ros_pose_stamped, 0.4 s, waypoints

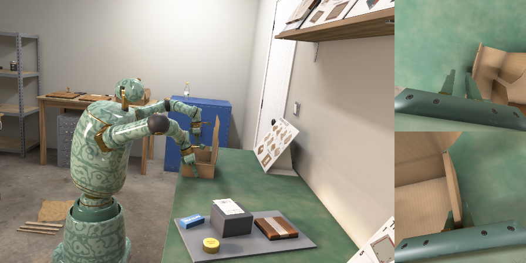R 562 -136 19, 45 -1 -89, 3 -100 2, 10. L 561 241 62, 17 -3 -98, 2 -100 3, 25. Base. Camera 517 -1664 632, 2 97 -24, 100 1 10
right_pose: {position: {x: 0.5619, y: -0.1365, z: 0.0193}, orientation: {x: 0.973, y: 0.015, z: 0.231, w: 0.008}}
right_gripper: {position: 0.0099}
left_pose: {position: {x: 0.5608, y: 0.2406, z: 0.0619}, orientation: {x: 0.996, y: 0.011, z: 0.086, w: 0.015}}
left_gripper: {position: 0.0249}
base: {forward: 0.0000, left: 0.0000, turn_left: 0.000}

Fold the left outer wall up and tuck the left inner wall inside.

right_pose: {position: {x: 0.5646, y: -0.1363, z: 0.0085}, orientation: {x: 0.970, y: 0.017, z: 0.241, w: 0.014}}
right_gripper: {position: 0.0087}
left_pose: {position: {x: 0.5630, y: 0.2176, z: 0.0776}, orientation: {x: 0.993, y: 0.016, z: 0.107, w: 0.045}}
left_gripper: {position: 0.0491}
base: {forward: 0.0000, left: -0.0001, turn_left: -0.001}
